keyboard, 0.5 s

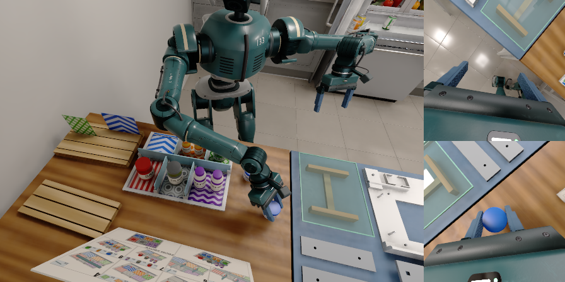R 222 653 239, 43 82 -38, -65 0 -76, 45. L 469 526 595, 7 95 -29, -97 0 -23, 110. Base. Camera 710, 3 78 62, 100 -3 0

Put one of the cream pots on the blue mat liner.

R> a26 r88 w20 q4 x12
